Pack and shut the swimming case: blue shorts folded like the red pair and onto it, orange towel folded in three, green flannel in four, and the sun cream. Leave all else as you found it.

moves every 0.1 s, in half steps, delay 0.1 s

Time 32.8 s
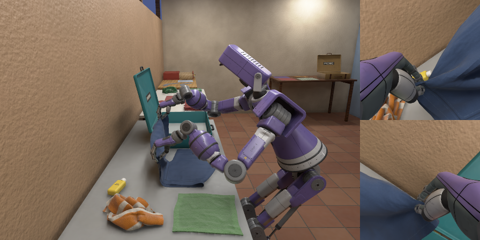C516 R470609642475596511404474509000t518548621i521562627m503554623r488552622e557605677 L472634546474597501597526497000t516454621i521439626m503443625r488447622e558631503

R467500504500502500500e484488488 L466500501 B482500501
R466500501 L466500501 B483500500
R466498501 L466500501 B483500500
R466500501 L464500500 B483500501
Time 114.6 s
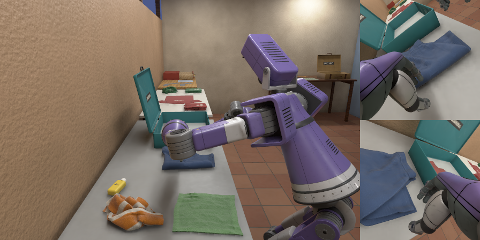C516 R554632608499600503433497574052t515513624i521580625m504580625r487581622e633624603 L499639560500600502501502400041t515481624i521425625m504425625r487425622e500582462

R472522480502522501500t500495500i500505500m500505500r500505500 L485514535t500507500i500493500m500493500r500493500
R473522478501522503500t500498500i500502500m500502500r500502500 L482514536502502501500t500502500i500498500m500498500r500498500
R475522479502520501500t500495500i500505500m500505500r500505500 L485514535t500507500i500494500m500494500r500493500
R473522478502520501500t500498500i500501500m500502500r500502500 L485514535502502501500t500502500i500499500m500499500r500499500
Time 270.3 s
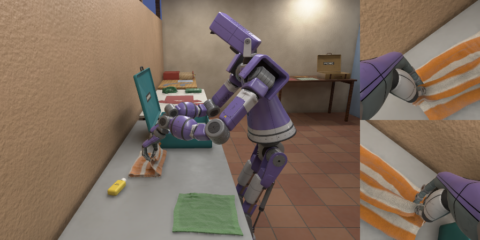C516 R462646631506600500400506502000t516546621i525558625m503559625r487553622e549600665 L459645572506600500600494498000t516456622i517441625m503445624r487448621e540593528

R466522501500500491500 L466526501498500490500
R470526501502500492500 L470530501500500491500
R473530500500500491500 L473532500500500491500
R478532500500500491500t503526486 L478536500500500491500
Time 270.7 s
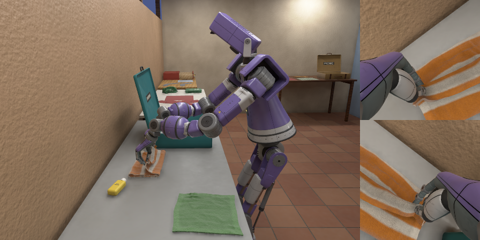C516 R454651631515599500401515502000t516546621i525558625m503559625r487553622e540595659 L451651573515599500599485498000t516456622i517441625m503445624r487448621e533589537

R482530500499500493500 L482534500499498493500
R491520500500500496500 L492522498
Rm501490496 L498508499500500500500
hold
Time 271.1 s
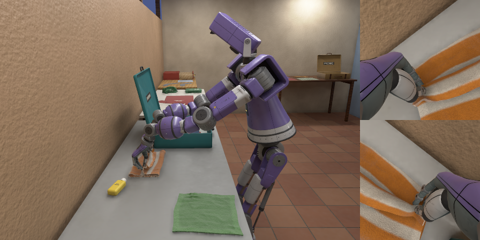C516 R450657631521598499402521502000t516546622i525558625m503559625r487553622e534590652 L447657573521598500598479498000t516456622i517441625m503445624r487448621e528584547

hold
hold
hold
R496500500500500504500t503524487i495481492m501491496 L498500499499500502500t503475487m501507497
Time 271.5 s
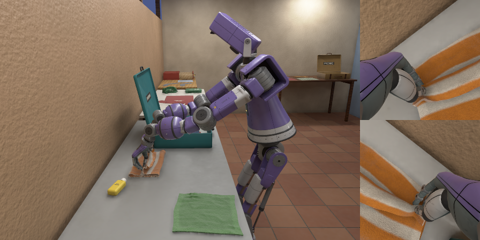C516 R450657631521598500402521502000t516546622i525558625m504559625r487553622e534590652 L447657573520598500598480498000t516456622i517441625m503445624r487448621e529584547

R494500499500500509500t502513494i495487495m501494497r500502500 L494498499499500506500t501486494i503515495m501504499r500497501
R493500501500500509500t500492501i496499499m500503500r500509500 L491498500500500509500t499506501i503501499m501494501r500490501
R491498500500500509500t499488503i496501500m500501500r500506500 L491500500502500510500t498509502i503500500m501496501r500493500
R491500500500500509500t501481503i497507500m500506500r500509500 L491500500502500510500t497516502i503494500m500490501r500491500
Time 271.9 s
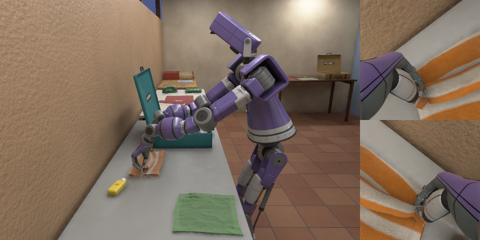C516 R449657631515599500401515502001t514543622i523558625m504560625r487558622e535591653 L446657573516599500599484498001t517458623i519441625m504442625r487442622e529585546

R491502500500500509500t501488502i498504500m500501500r500502500 L493500501500500509500t498511502i502497500m500497501r500498500
R491500500500500509500t500491500i499507500m500506500r500507500 L493500501499500511500t499509501i501493500m500494500r500493500
R491500500500500509500t500499500i500502500m500501500r500502500 L493500501499500511500t500501500i500498500m500499500r500498500
R491500500500500509500t500495500i501506500m500507500r500507500 L491500500500500509500t500505500i500494500m500494500r500493500
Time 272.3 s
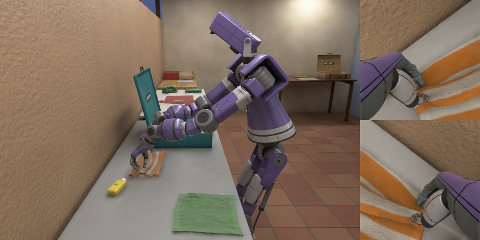C516 R447657631509600500400509502022t515528624i520565625m504565625r487565622e536592653 L444657573508600500600492498021t514472625i521435625m504435625r487436622e531587544

R491500500500500509500t500498500i501502500m500502500r500502500 L491500500500500509500t500501500i500499500m500499500r500498500
R491500500499500511500t500493500i500507500m500507500r500507500 L491502500500500509500t500506500i500494500m500494500r500494500
R493500501500500509500t500490500i500510500m500510500r500510500 L494500499500500509500t501510500i500490500m500490500r500490500
R496500500m500509500 L496500500m500490500
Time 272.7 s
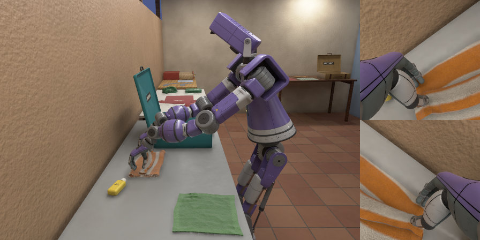C516 R445657631502600500400502502029t515524624i521569625m504569625r487569622e538593654 L442657573502600500600498498027t514474625i521432625m504432625r487431622e531588544

R498500499501500503500t500495500
hold
Lt500501500
R497498501499500502500 L500500500501500503500
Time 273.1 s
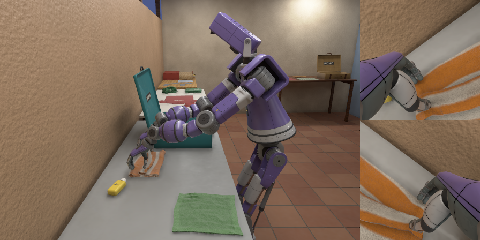C516 R444657631500600500400500502047t515516625i521578625m504578625r487578622e538593654 L441657573500600500600500498046t515483625i521423625m504422626r487422622e532588544

R491498500499500511500 L491498500501500512500
R483498498500500522500 L481498502500500522500e506506492
R479498497501500525500 L478496505499500524500
R479498498500500522500 L477496502500500522500
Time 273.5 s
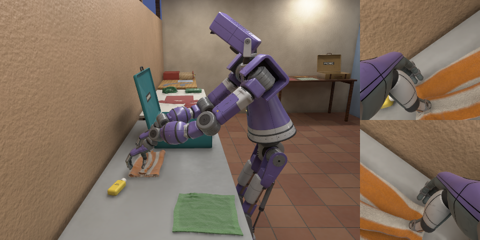C516 R441657631489599500401489502047t515516625i521578625m504578625r487578622e539595654 L438657573489599500599511498046t515484625i521423625m504422626r487422622e533589543

R479498498501500521500 L475498501501500521500
R479498498500500518500 L475498501500500518500
R476500499499500515500 L474498503501500516500
R475498501500500513500 L475498501500498513500
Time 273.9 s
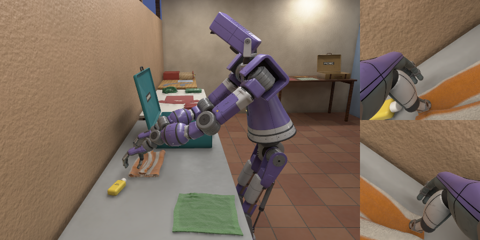C516 R436656630477597500403477502047t515516625i521578625m504578625r487578622e540596652 L433656574477597500597523498046t515484625i521423625m504422626r487422622e533590545

R476498499500500513500 L472498502500498513500
R479498498500500513500 L475496501500500513500
R480494499501500516500 L479494501499500515500
R483488498500500518500 L481490502500500518500
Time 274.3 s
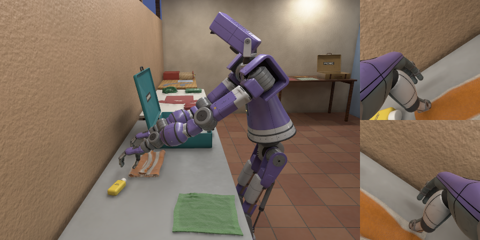C516 R430656630466594500406466502047t515516625i521578625m504578625r487578622e538594649 L426655574466594501594534498046t515484625i521423625m504422626r487422622e530587552

R494478499501500512500 L493480505500500513500
R501468498 L503468504
R508460497e514512531 L511462501500500500500
R512458495e515510532 L515458505
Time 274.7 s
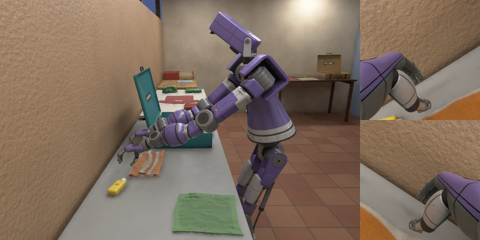C516 R429650630459591501409459502047t515516625i521578625m504578625r487578622e539595649 L425650575459591501591541499046t515484625i521423625m504422626r487422622e532589551

R509472495e512508521 L515472505
Re505504509
R500500500
R498498499
